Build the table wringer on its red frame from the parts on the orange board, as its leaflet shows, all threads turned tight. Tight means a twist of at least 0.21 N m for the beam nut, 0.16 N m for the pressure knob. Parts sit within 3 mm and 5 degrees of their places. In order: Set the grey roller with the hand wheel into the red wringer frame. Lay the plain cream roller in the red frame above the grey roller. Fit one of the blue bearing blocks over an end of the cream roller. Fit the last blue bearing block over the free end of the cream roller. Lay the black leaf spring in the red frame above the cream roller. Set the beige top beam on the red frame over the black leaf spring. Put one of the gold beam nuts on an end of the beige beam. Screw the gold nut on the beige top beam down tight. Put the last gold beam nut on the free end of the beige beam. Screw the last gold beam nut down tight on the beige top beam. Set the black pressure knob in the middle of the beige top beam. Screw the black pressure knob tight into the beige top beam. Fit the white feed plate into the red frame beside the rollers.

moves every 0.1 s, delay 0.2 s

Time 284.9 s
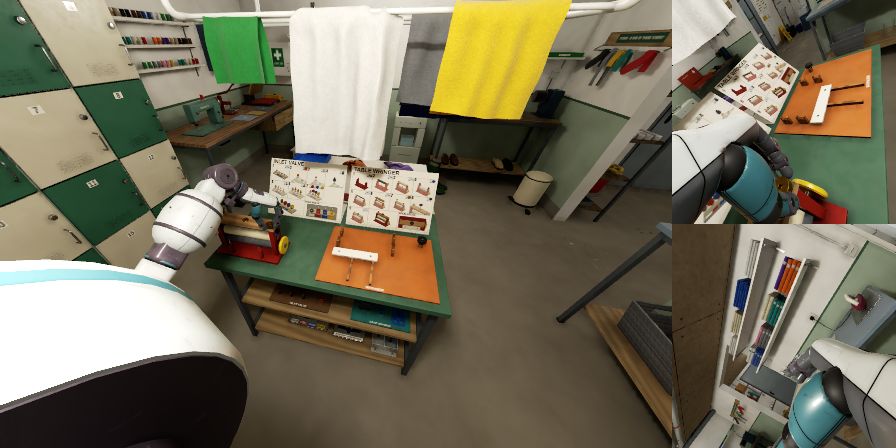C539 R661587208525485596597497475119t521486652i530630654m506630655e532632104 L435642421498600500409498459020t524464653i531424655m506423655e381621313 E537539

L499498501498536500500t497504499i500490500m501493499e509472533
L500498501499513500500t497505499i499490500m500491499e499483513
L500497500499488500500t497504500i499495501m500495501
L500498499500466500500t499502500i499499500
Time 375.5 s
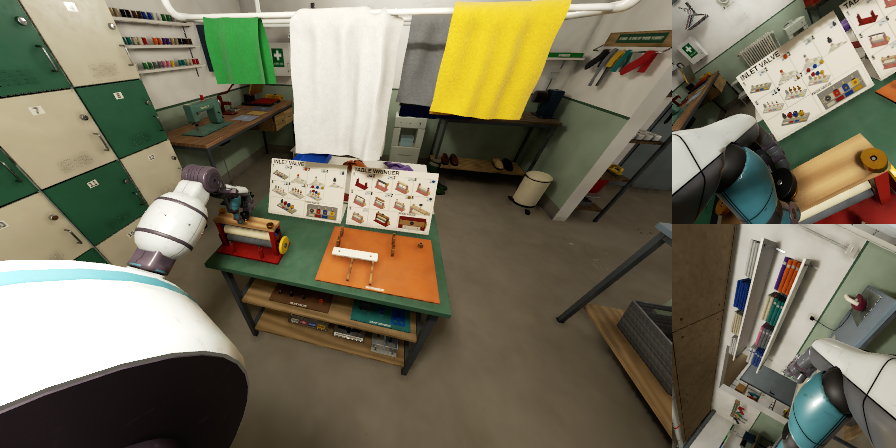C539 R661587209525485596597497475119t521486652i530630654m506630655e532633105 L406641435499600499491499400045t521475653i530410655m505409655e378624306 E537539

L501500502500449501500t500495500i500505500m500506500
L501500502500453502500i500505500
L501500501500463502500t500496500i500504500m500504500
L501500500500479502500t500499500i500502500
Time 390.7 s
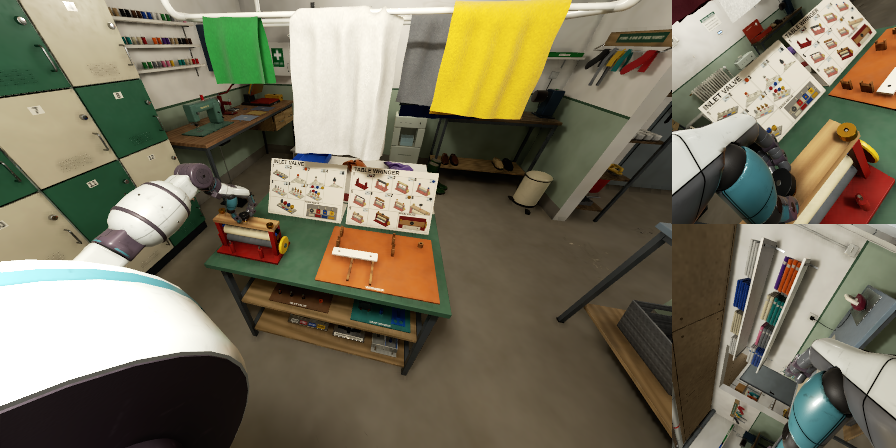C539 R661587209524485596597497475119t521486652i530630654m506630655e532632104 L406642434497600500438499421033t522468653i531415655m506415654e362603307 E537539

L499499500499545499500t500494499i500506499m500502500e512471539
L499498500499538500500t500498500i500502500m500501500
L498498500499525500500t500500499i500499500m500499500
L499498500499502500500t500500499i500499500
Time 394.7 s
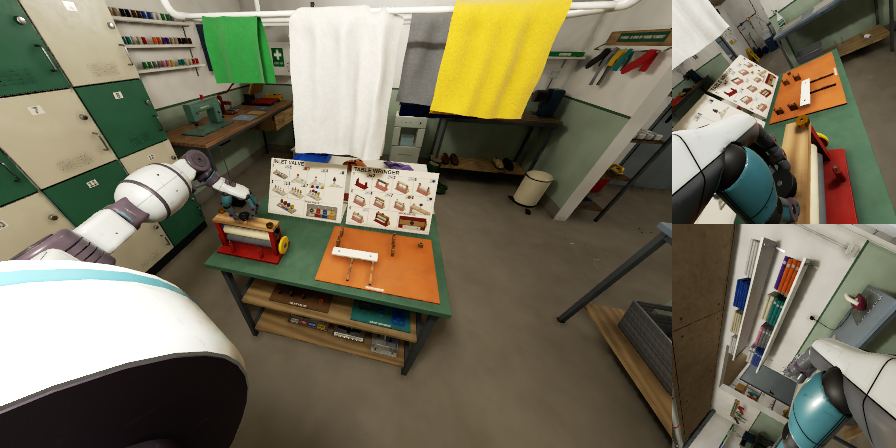C539 R661587208525485596597497475119t521486652i530630654m506630655e532632104 L405641434498600500404498471037t522470653i530413655m506413654e365588323 E537539

Lt500503500
L500501501500499500500t500502500i500499500m500499500
hold
Lt499501500i499501500m500501500
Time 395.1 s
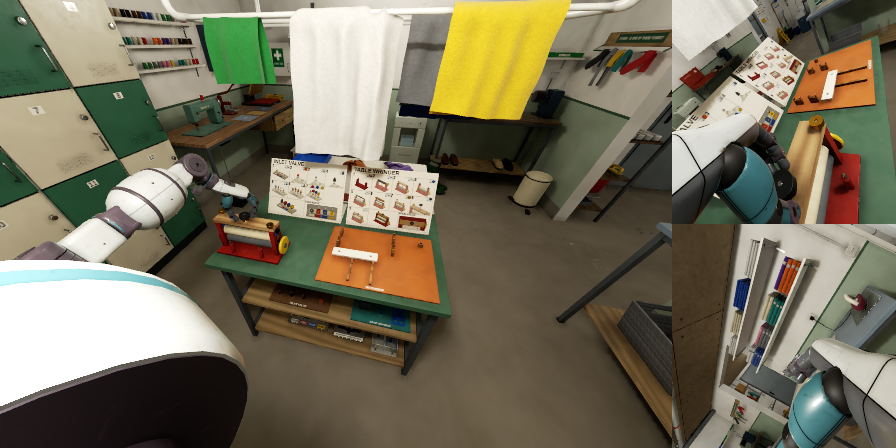C539 R661587208525485596597497475119t521486652i530630654m506630655e532632104 L406641434499600500412499453045t522473653i531409655m506409654e361591316 E537539

hold
hold
L500500500500493500500
L500500500500482500500
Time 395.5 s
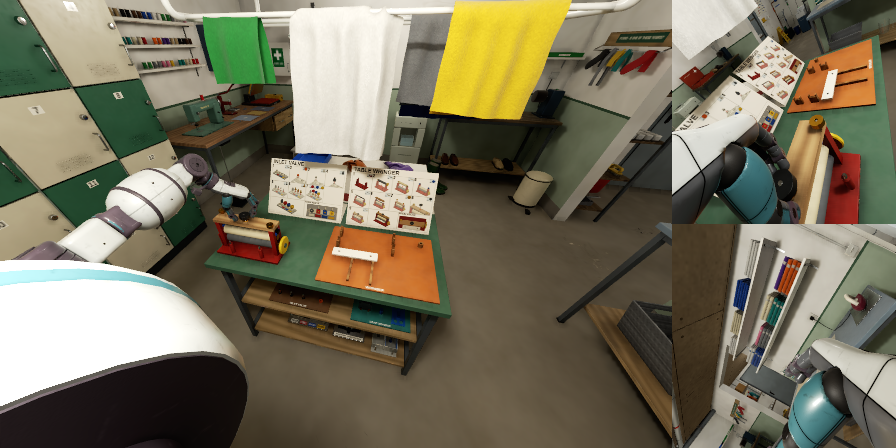C539 R661587209525485596597497475119t521486652i530630654m506630655e532632104 L405641434499600500412499453045t522474653i530409655m506410654e361591316 E537539

L501501499501471500500e493516477
L501500499501463500500e503536474
L501500499501458500500e512546477
L501500501501456500500
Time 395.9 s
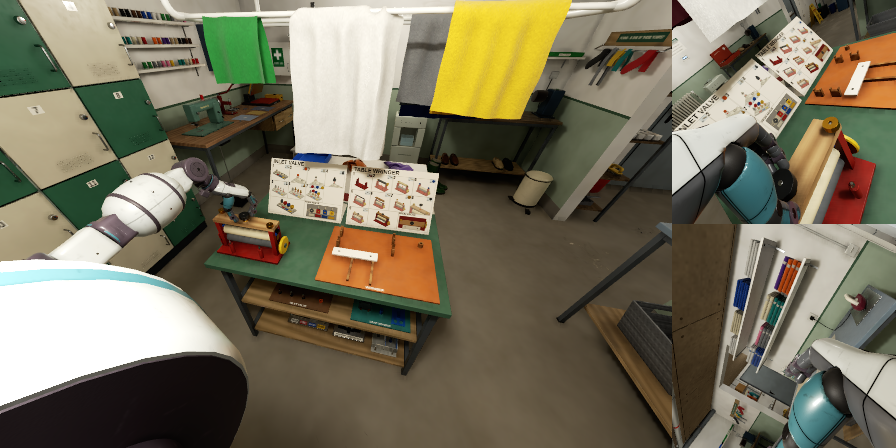C539 R661587208524485596597497475119t521486652i530630654m506630655e532632104 L406641434499600500429499429045t521474653i530410655m506410654e359594311 E537539

L501500502501456500500e509523489
L501500502501455501500
L502500501501453501500
L501500501501451501500t500499500i500502500m500502500
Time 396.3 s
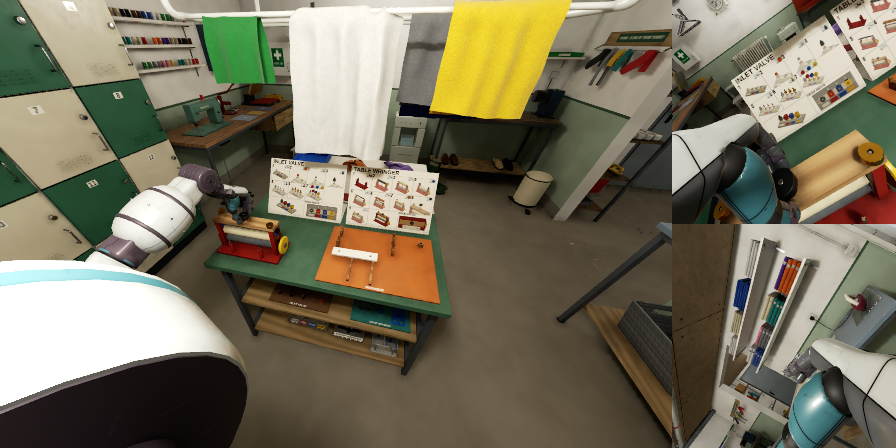C539 R661587208525485596597497475119t521486652i530630654m506630655e532632104 L406641434500600499485499401045t521474653i530409655m506410654e363608304 E537539

L501501502501448501500t500496500i500505500m500504500
L501501502500448502500i500505500m500504500
L501501502500456502500t500496500i500505500m500504500
L501500501500470502500t500497500i500500499
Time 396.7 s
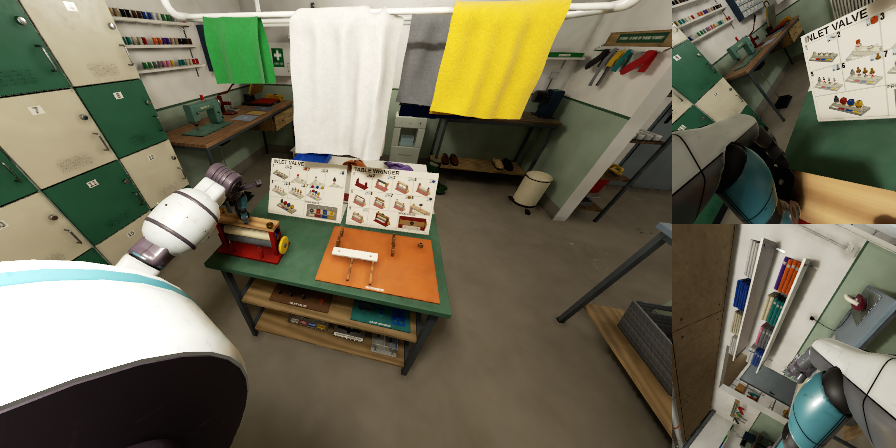C539 R661587208525485596597497475119t521486652i530630654m506630655e532633105 L406641435501600501553500416040t522472653i530412655m506412654e371615309 E537539

L500500500499495502500t501490498i500507498m500502499
L500500499499519502500t502479495i500513497m500505498
L499500498499540501500t502479495i500515497m500506498
L499500498499551500500t502478494i500515496
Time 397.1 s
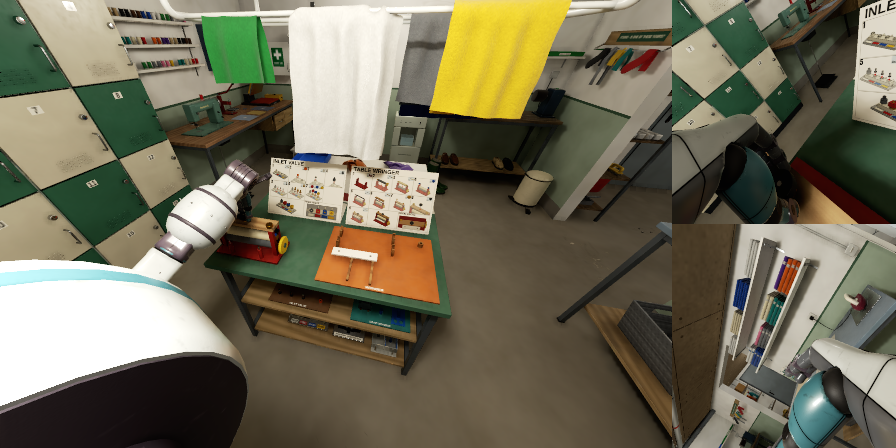C539 R661587208525485596597497475119t521486652i530630654m506630655e531632104 L406641435499600500574501433036t522470653i530414654m506415654e380617316 E537539

L499499498500553499500
L499499498500551499500t500482496i499514497
L499499499500549499500t500484496i499513497m501504499
L499499499500546499500t500485496
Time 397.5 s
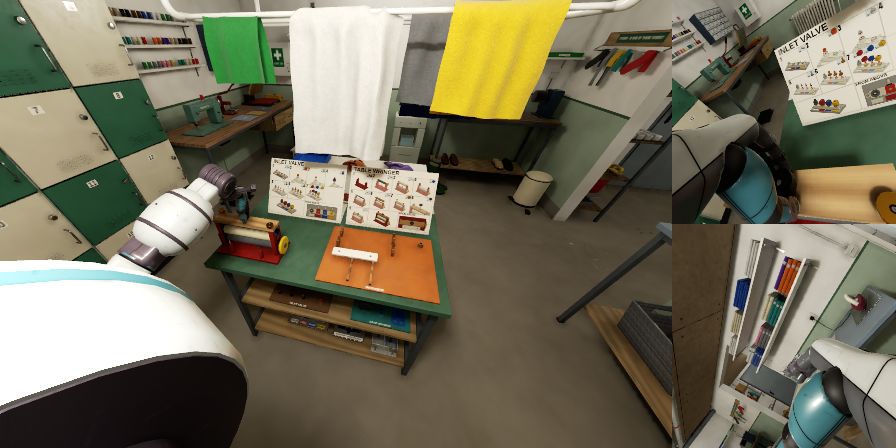C539 R661587208524485596597497475119t521486652i530630654m506630655e532632104 L406642434498600500515500401033t523468653i530414654m505416654e368612306 E537539

L499499499499544499500t500487497i500511498m501503499
L498499499499544499500t500488497i500510498
L498499499499544499500t500489498
L499499499499545499500t500490498
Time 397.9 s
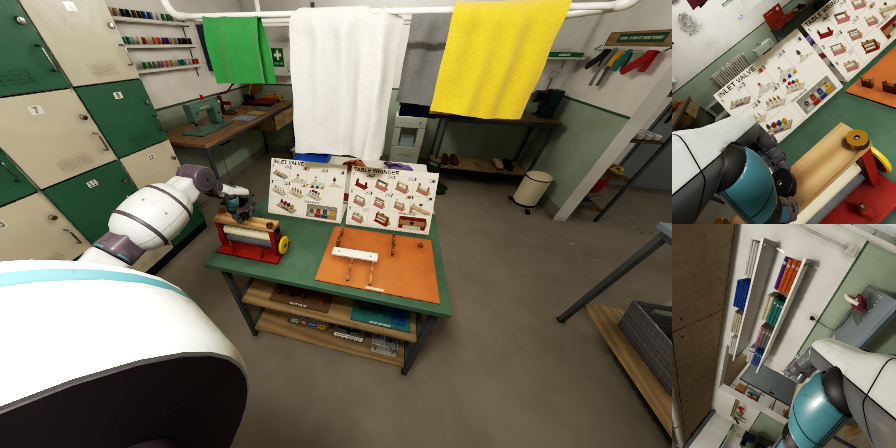C539 R661587208524485596597497475119t521486652i530630654m506630655e532632104 L406642434498600500445499417034t522468653i530414655m506415654e361603306 E537539

L499499499499547499500m500504499
L499499499498546500500t501493499i499506499m500502500e512469540
L498499500498538500500t501498500i500501500m500501500
L498498500499524500500t501500500i500499500m500499500
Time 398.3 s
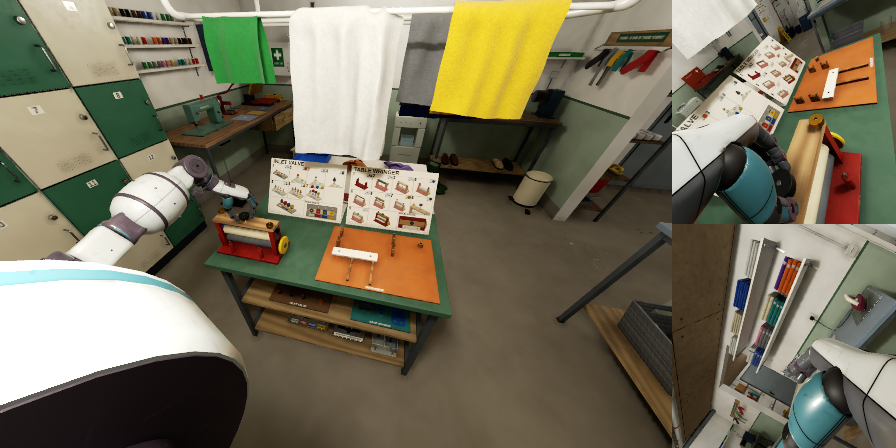C539 R661587208525485596597497475119t521486652i530630654m506630655e532632104 L406642434499600501408499460035t521469653i530414655m506415654e364597315 E537539

L499498499499501500500i500499500e499493502
L501498499499480501500t500501500i500499500m500499500e490508482
L501498499500464500500i500499500m500499500e490528468
L500500499501456500500t500504500i500497500m500497500
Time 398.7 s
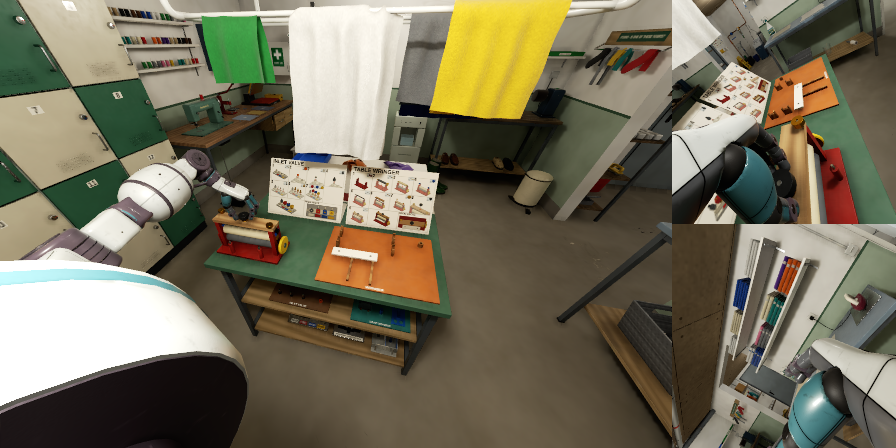C539 R661587208525485596597497475119t521486652i530630654m506630655e532633104 L405642434499600500402499481038t522470653i530412655m506413654e367589324 E537539

L500499501501454500500t500503500m501497500
L501499501501456500500i500498500e492520469
L501500501502457500500
L501500501502457500500t500501500m499500500
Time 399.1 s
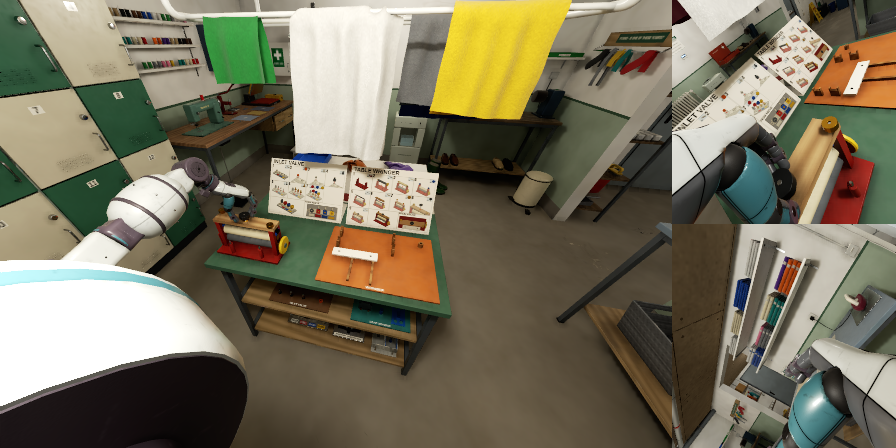C539 R661587208525485596597497475119t521486652i530630654m506630655e532632104 L406641434498600498436498423044t522473653i530409655m507410655e362600309 E537539

L501499501502457500500
L501499501502456500500
L501500501502455500500t500501500
L501500502502453501500t500498500i500503500m500502500
